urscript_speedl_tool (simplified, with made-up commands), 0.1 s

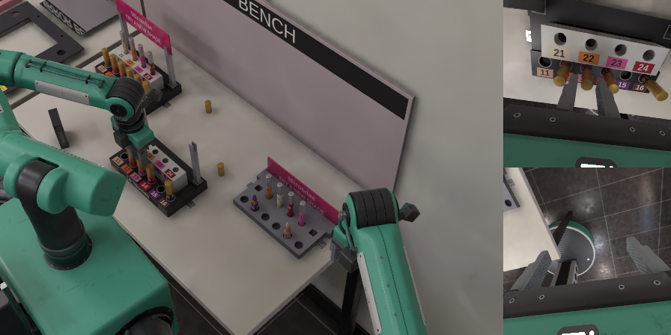R 167 1152 654, 0 100 0, 63 0 -78, 110. L -313 1341 1104, 0 100 0, 69 0 -73, 27. Camera 1434, -2 78 62, 100 3 0

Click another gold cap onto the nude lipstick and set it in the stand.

right: speedl(in_tool([-0.003, 0.000, -0.001, 0.00, 0.00, 0.00]), a=5)
right: rq_move(0)
left: speedl(in_tool([0.079, -0.018, -0.097, 0.00, 0.00, 0.00]), a=5)
left: rq_move(193)
